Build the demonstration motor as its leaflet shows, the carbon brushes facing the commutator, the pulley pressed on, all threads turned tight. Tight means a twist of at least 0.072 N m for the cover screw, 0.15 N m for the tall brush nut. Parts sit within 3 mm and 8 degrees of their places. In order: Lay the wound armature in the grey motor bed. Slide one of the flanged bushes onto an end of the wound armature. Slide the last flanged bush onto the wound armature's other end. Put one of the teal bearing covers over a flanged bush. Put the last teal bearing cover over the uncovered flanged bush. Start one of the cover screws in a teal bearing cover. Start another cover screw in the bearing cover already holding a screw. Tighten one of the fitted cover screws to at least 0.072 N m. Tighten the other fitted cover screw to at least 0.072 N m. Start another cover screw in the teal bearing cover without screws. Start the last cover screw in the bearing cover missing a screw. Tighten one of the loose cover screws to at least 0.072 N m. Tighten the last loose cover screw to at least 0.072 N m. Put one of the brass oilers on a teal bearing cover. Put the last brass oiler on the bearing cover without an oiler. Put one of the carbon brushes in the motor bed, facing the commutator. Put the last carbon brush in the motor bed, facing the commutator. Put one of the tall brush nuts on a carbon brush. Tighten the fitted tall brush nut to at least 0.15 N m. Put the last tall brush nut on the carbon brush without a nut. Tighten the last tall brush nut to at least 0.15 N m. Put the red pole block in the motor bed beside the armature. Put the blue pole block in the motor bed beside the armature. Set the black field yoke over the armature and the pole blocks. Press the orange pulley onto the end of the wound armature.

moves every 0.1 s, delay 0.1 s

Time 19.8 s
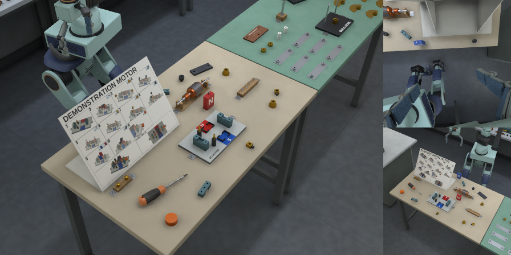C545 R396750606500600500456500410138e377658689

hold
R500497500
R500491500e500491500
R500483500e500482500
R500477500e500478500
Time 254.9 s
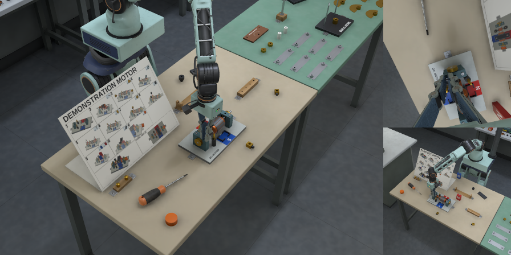C545 R510804545500600501434499575008e497684616

R501499500500557500500e514513510
R501499500500557500500
R501499500500557500500
R501499500500557500500
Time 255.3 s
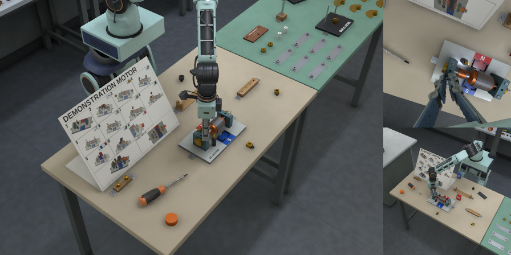C545 R510804545500600501515499599008e503689620

R501499500500555500500
R501499500500533500500e507510505
R501499500500511500500
hold
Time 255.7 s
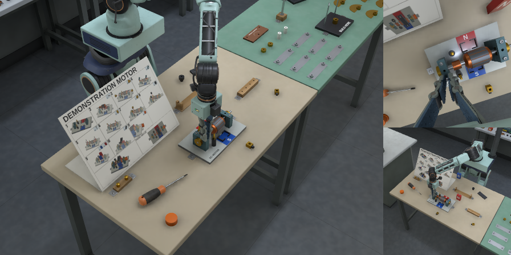C545 R510804545500600501570499571008e507694623

hold
R501499500500488500510
R501498500500474500508
R501498500500459500500
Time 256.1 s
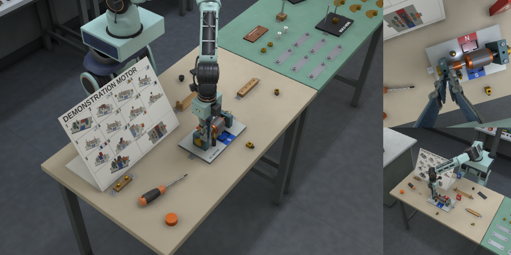C545 R510804545500600501558499582013e506693623

R500498499500447499500
R499500499500442500500
R499500500500442500500e490489492
R500500501500442500500
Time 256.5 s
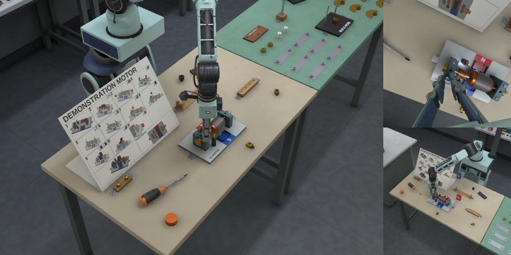C545 R511804545500600501488499599016e502689620

R499500500500442500500
R499500500501442500500
R500500500500442500500
R500500500500442499500
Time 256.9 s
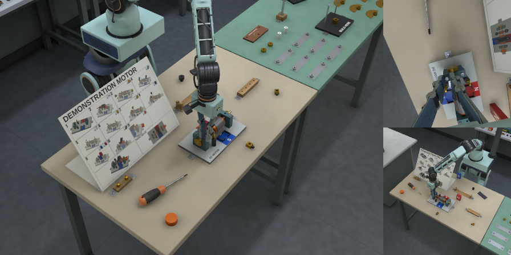C545 R510804545500600501416499554016e497684616

R499500500500443500500e487492490
R500500499500443500500
R501500501500442500500
R500499500500442500500
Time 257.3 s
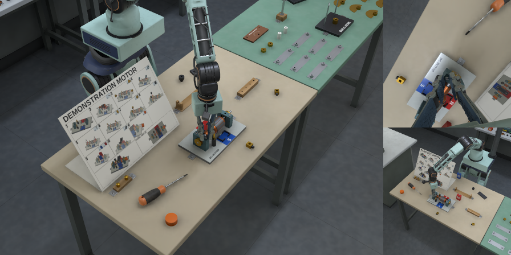C545 R511804545500600501405500469016e491680611

R499500500501443500500
R500500500501443500500
R500500500500442500500e486496490
R500500500500443499500
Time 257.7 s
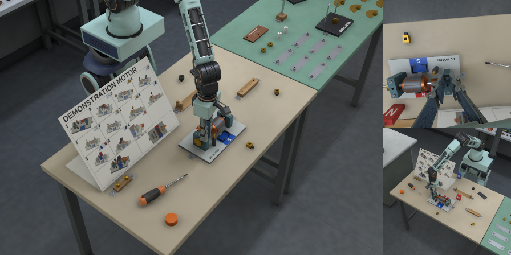C545 R510804545500600501464501407016e483677605

R500500500500443499500
R499500499500443500500
R500500501500443500500
R500500501500443500500e486499490
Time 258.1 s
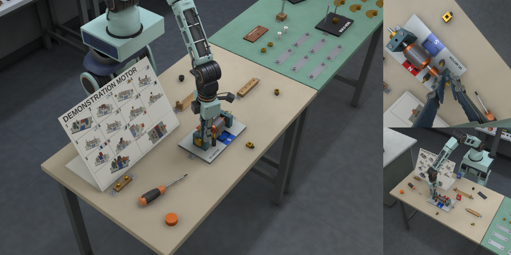C545 R510804545500600501549501413016e476675601

R500500500500443500500
R500501500501443500500
R500501500501442499500
R500500500500443499500
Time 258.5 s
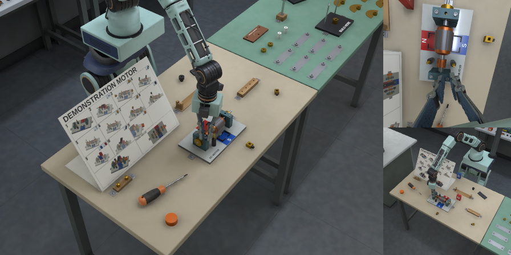C545 R510804546499600501598501482016e469676596

R500500500500447499500e487502491
R500501500500467500500
R500501500500488500500
hold
